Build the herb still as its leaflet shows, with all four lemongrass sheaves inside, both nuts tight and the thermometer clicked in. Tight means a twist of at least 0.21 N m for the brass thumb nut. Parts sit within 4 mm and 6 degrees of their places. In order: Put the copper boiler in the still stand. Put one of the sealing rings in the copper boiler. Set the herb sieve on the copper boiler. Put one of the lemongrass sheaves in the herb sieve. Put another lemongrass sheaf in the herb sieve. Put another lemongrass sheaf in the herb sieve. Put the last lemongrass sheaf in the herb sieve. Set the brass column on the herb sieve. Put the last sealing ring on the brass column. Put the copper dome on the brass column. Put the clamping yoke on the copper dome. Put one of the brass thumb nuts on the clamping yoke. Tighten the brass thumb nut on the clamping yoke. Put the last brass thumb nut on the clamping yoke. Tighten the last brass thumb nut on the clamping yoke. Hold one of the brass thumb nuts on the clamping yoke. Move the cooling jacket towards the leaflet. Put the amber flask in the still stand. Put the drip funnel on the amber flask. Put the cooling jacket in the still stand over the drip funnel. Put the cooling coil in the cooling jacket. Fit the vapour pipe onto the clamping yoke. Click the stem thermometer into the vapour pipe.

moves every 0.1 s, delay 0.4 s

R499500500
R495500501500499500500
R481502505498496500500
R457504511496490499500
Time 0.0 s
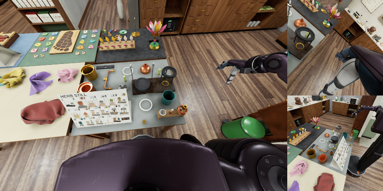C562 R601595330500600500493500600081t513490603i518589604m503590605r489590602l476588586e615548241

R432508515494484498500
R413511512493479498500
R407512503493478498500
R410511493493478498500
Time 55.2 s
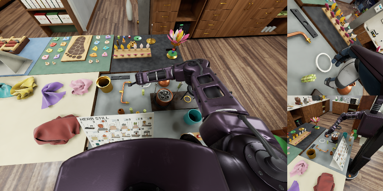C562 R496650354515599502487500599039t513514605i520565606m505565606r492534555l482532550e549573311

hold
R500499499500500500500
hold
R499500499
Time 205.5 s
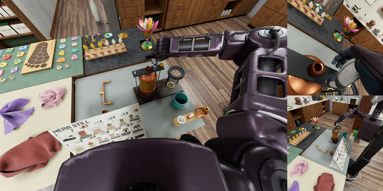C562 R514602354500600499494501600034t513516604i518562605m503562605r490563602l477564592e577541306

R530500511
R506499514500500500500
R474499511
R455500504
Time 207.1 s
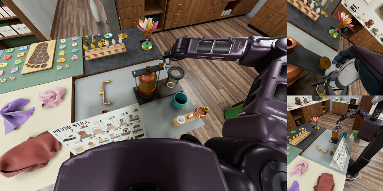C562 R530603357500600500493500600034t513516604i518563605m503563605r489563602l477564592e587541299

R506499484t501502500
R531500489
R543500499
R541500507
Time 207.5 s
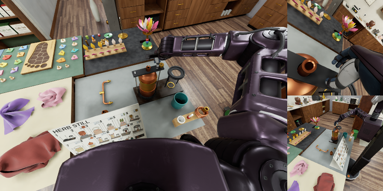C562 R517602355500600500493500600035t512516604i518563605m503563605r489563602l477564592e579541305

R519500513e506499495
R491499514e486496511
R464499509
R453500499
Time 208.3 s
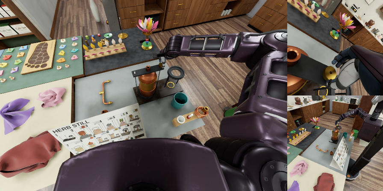C562 R523603358500600500493500600039t507511604i518563605m503563605r489563602l477564592e584541301

R543499501e529498478
R537500509e521500483
R512500513e501500499
R485500514
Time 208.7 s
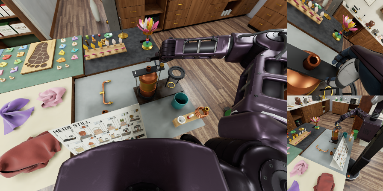C562 R523603353500600501493499600036t513516604i518563605m504566606r489565602l477564592e585541301

R461500507
R453500496
R465499487t506505500
R488500483
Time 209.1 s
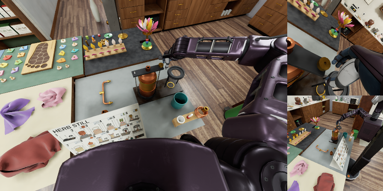C562 R529603358500600500493500600034t513516604i518563605m503563605r489563602l477564592e586541300

R519499486t501501500e519496487
R540499492
R543499503
R535500509
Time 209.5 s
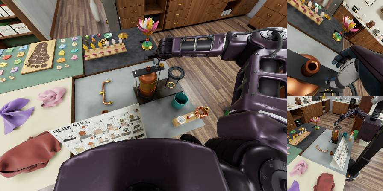C562 R517603354500600500493500600034t513516604i518563605m503563605r489563602l477564592e580542304

R519500508
hold
hold
R499499500
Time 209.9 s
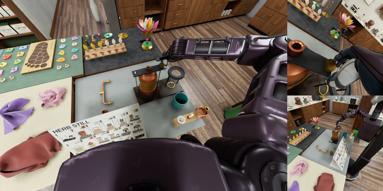C562 R530603354500600500493500600035t513516604i518564606m503563605r489563602l477564592e588541298

R500499499
hold
hold
R485500505
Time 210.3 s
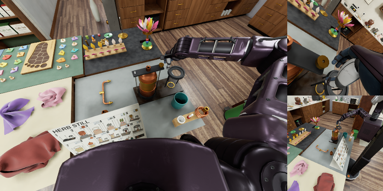C562 R534603356500600500493500600034t513516604i518563605m503563605r489563602l477564592e590541296

R470499509
R457499503e471498522
R455499494e470495520
R468499487t505506500e483498511
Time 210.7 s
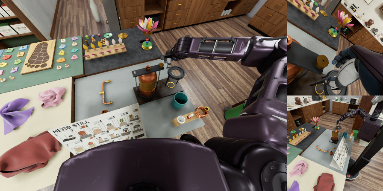C562 R533603356500600500493500600034t513516604i518563605m503563605r489563602l477564592e590541296

R491500483500500500500e502501499
R520499486t500501500e522502486
R540499493e531500478
R543500503e527499479
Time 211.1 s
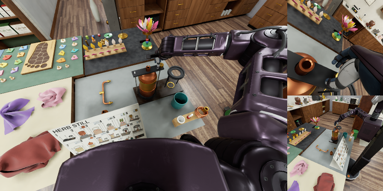C562 R517603356500600500493500600035t512515604i518563605m503563605r489563602l477564592e578540305

R533500510
R507499513
R479499513
R459500505
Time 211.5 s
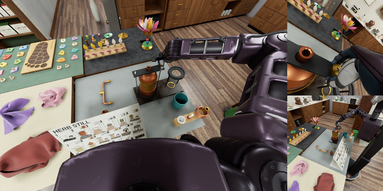C562 R526602353500600500493500600037t513516604i519566606m504567606r489564602l477564592e585541300

R454500495
R467499487t508505500
R491500483
R521499486e519496487
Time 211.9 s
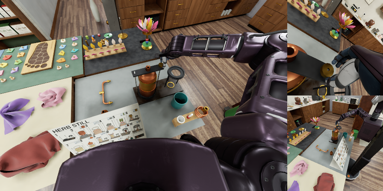C562 R524603358500600499493501600039t505511604i518563605m503563605r489563602l477564592e582541302

R540499493
R542499503
R532500510
R507500513
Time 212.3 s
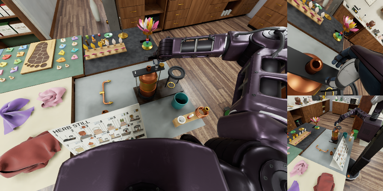C562 R518603353500600500493500600034t513516604i518563605m503563605r489563602l477564592e580541304

R479500513
R459500505
R455499495e472496519
R467498486
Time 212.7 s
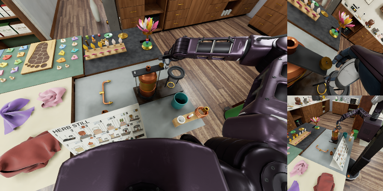C562 R532603356500600500493500600034t513516604i518563605m503563605r489563602l477564592e589541297

R491499483
R520500486
R540499493
R543500503r500498500
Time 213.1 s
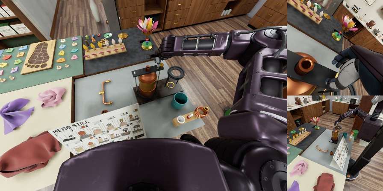C562 R517603356500600500493500600035t513515604i518563605m503563605r489563602l477564592e578540305

R533500509
R504500506
R478499501e485497512
R475499500e486496511
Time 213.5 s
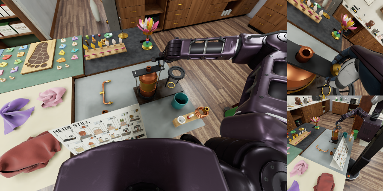C562 R526603353500600500493500600038t513516604i519566606m504566606r489564602l477564592e586541300

hold
R499500499
hold
hold
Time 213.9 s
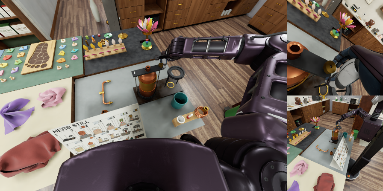C562 R525603355500600500493500600034t513516604i518563605m503563605r489563602l477564592e585540300

hold
hold
R498500499
hold
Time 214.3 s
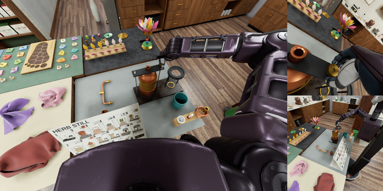C562 R525603355500600500493500600034t513516604i518563605m503563605r489563602l477564592e585540301

hold
hold
R494485496500496500500t500495500i500505500m500505500r500505500l500505500
R489472492500491500500
R483473487500486500500
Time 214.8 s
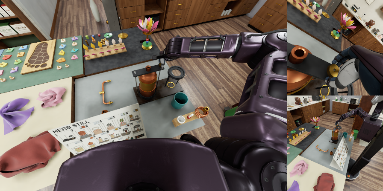C562 R525603355500600500493500600034t513516604i518563605m503563605r489563602l477564592e585540301

R477484483500482500500
R474490481500480500500
R474490481500480500500e496490501
R474490481500480500500
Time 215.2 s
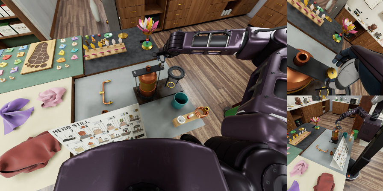C562 R521595353500600500482500598043t513512604i518567605m503567605r489568602l477569592e585536300

R474492480500480500500
R473494480500480500500
R473495480500480500500
R473498480499480500500
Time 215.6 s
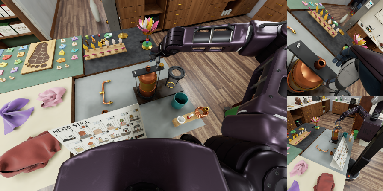C562 R512591346500600500458500591044t513511604i518567605m503568605r489568602l477569592e584534300

R474502480499480500500
R474506481500481501500
R475509482500481501500
R476513482500480500500e486504509
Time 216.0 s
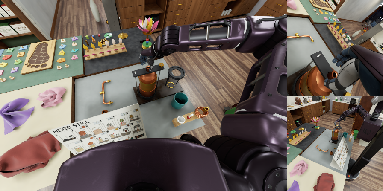C562 R500589337500600500431500572044t513511604i518567605m503568605r489568602l477569592e580532303

R477516483500480500500e485505509
R478518484500480500500
R479520485500480500500
R480522485500480500500
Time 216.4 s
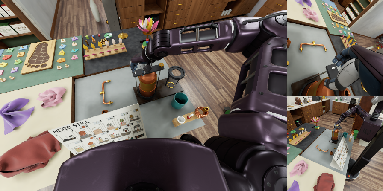C562 R490593330500600500413500549044t513511604i518567605m503568605r489568602l477569592e574534306

R481523486500480500500
R482524486500481500500
R482524486500481501500
R482524486500480501500
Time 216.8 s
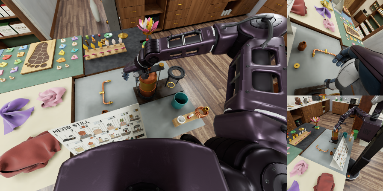C562 R481601324500600500402500522044t513511604i518567605m503568605r489568602l477569592e567538310

R482524487500480500500
R483525488500480500500
R484526488500480500500
R485527489501480500500e479525501
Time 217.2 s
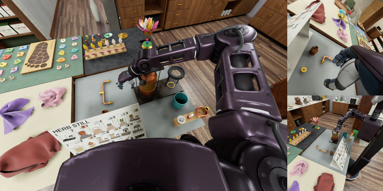C562 R474611318500600500400500494044t513511604i518567605m503568605r489568602l477569592e560546314

R486528490501480500500e477524500
R488530491500481500500
R489534491500483500500
R490542492501490500500
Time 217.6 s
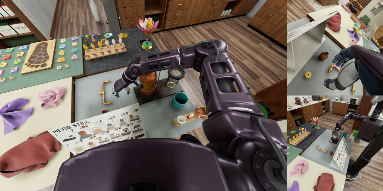C562 R468621314500600499405500469044t513511604i518567605m503568605r489568602l477569592e553555315

R491551493
R494554495e484534487
R497553497e485532486
R499547499e487529485
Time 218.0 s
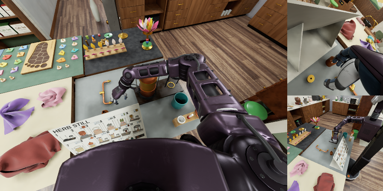C562 R463637310500600499417500445044t513511604i518567605m503568605r489568602l477569592e542570313

R500539499e489525486
R500522499
hold
hold
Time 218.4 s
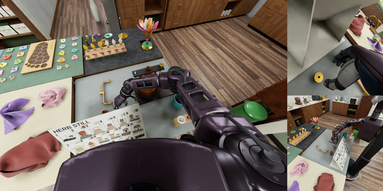C562 R462657309500600499417500445044t513511604i518567605m503568605r489568602l477569592e537581309

hold
hold
hold
R500500500
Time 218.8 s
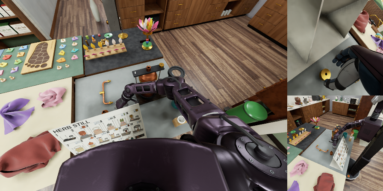C562 R462665309500600500417500445044t513511604i518567605m503568605r489568602l477569592e533588305

R501500500
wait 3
R499508499500499500500
R500516498
R500518498
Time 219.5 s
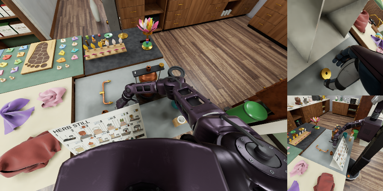C562 R462665309500600500416500445044t513511604i518567605m503568605r489568602l477569592e534588305

R499515499
R499511500
R500508499
hold
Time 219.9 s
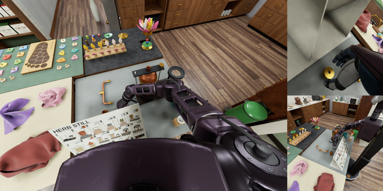C562 R462670309500600500417500444044t513511604i518567605m503568605r489568602l477569592e532592302

R499501499
hold
hold
R500499499t500505500i500495500m500495500r500495500l500496500
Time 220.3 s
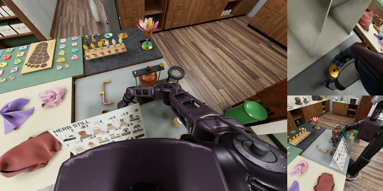C562 R462674309500600500417500444044t513511604i518567605m503568605r489568602l477569592e530594300

R500498500
R500498500t500505500i500495500m500495500r500495500l500496500
Rt500504500i500495500m500495500r500495500l500496500
Ri500495500m500495500r500495500l500496500
Rt499503500i500495500m500495500r500495500l500496500
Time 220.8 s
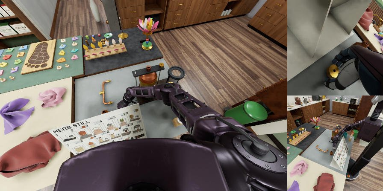C562 R462674309500600500417500444039t513513604i518565605m503565605r489565602l477567592e530594300

Rt499503500i500495500m500495500r500495500l500495500
Rt500503500i500494500m500495500r500495500l500495500
Rt500499500i500499500m500499500r500494500l500493500
Rt501506499i500497499
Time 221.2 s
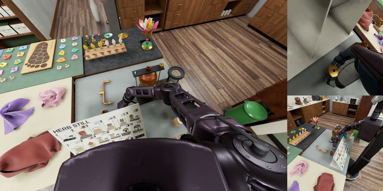C562 R462673309500600500417500444027t513518604i518558605m503558605r489558602l476562592e530594301

R500496499t501513497i499495498m500499499
R500491499t501516496i499493497m500497498
R499482500t501514497m500496498
R499476500i500490498m501494498r500499500l501498500e509483512
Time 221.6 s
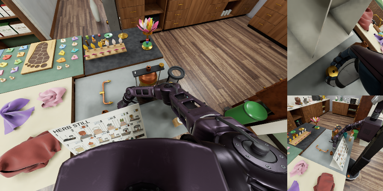C562 R462673309500600500417500444026t512518604i518556606m503556606r489553602l476555592e530594301

R499483499
R500493499
Rt501514497m500495499
hold
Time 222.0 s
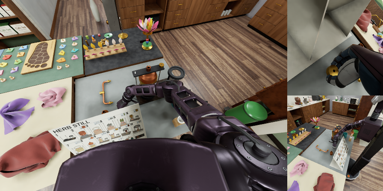C562 R462668309500600500417500444023t513521604i517557605m503557605r489551602l476553592e532592302

R499496499500501500500
R499477499500504500500
R500456500500506500500
R501444502500508500500e520459520
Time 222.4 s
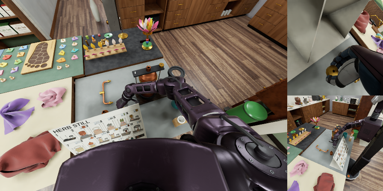C562 R462665309500600500417500444023t513521604i518556606m503556605r489550602l477551592e534588305

R503442503500509500500e518456518
R505444506499509500500e517457514
R508444510499509500500
R511447515499508500500
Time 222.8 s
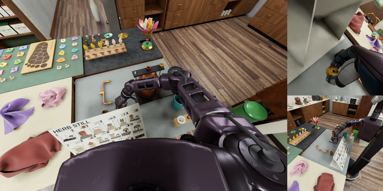C562 R462650309500600500413500451023t513521604i518556606m503556606r489550602l477551592e540577310

R514449519500508500500
R516452522500508499500
R518453525499509499500e522471498
R519455526499509500500e521472497
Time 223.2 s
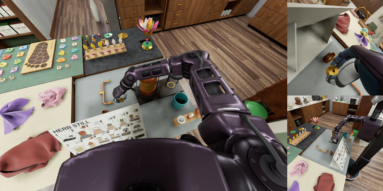C562 R465629313500600500408500461023t513521604i518556606m503556606r489550602l477551592e546564314

R520455528500509500500
R520456527500508499500
R520458528500508499500
R521470530500509500500
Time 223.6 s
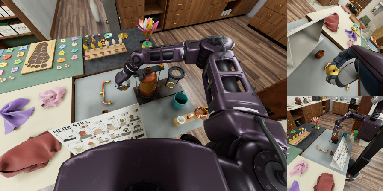C562 R473610323500600500404500473023t513521604i518556606m503556606r489550602l477551592e555552315

R521485529500508500500
R514508519500506499500e504503499
R505524508500504499500e501507500
R499520501e499508501
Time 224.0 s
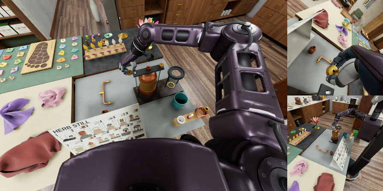C562 R483591337500600500401500487023t513521604i518556606m503556606r489550602l477551592e564541312

R499508499
hold
hold
hold
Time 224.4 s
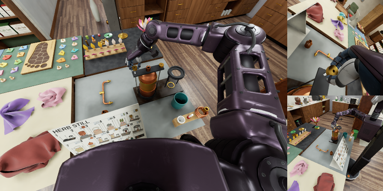C562 R487597342501600499400500493023t513521604i518556606m503556606r489550602l477551592e565544312

hold
R498500498501501500500
R498502498502501500500
R498504498
R499507498
